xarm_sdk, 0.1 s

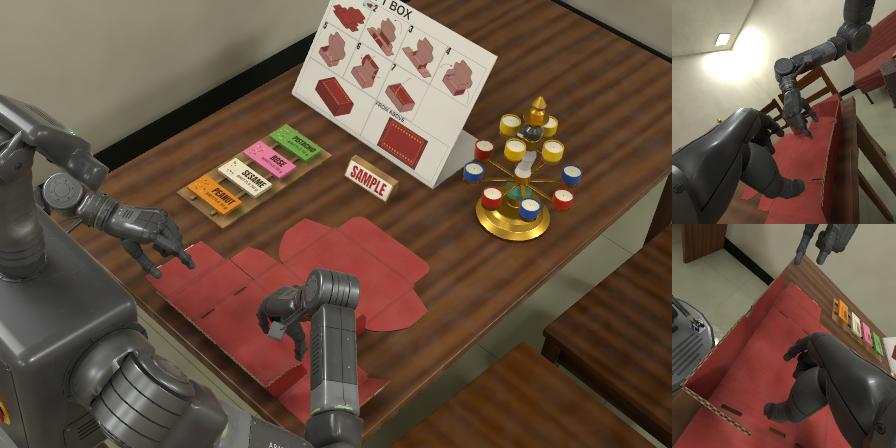R 402 -51 43, 0 -5 -100, -2 100 -5, 46, tips 15 5 124, 15 88 126, 6 43 74, -10 40 66, -22 39 60. L 326 153 119, 28 -54 -79, -36 71 -61, 47, tips 15 -4 124, 15 -89 126, 6 -44 74, -10 -40 66, -21 -39 59. Base. Camera -335 -858 1468, 51 48 -72, 72 -69 5
right.set_servo_cartesian([402.0, -51.2, 43.0, -177.2, 0.0, -178.8])
right.set_gripper_position(408)
right.move_thumb(15.2, 4.8, 124.2)
right.move_index(15.3, 88.5, 125.6)
right.move_middle(6.2, 43.2, 74.4)
right.move_ring(-9.9, 40.3, 66.3)
right.move_little(-21.5, 38.9, 59.7)
left.set_servo_cartesian([326.3, 152.8, 118.5, -142.4, 0.2, -152.7])
left.set_gripper_position(414)
left.move_thumb(15.3, -4.4, 124.5)
left.move_index(15.0, -88.8, 125.6)
left.move_middle(6.1, -43.7, 74.2)
left.move_ring(-9.8, -40.4, 66.0)
left.move_little(-21.2, -39.5, 59.2)
base.move(0.0, 0.0, 0.0)

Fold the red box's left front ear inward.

right.set_servo_cartesian([397.9, -49.7, 20.5, -177.1, -0.1, -178.8])
right.set_gripper_position(414)
right.move_thumb(14.8, 3.8, 124.3)
right.move_index(15.4, 88.3, 125.5)
right.move_middle(6.2, 43.2, 74.7)
right.move_ring(-9.8, 40.3, 65.7)
right.move_little(-20.9, 38.9, 59.8)
left.set_servo_cartesian([299.6, 147.0, 75.9, -140.1, -0.2, -150.5])
left.set_gripper_position(417)
left.move_thumb(15.2, -4.2, 124.4)
left.move_index(15.1, -89.6, 125.5)
left.move_middle(6.1, -43.6, 74.1)
left.move_ring(-9.9, -40.6, 66.1)
left.move_little(-21.0, -39.5, 59.1)
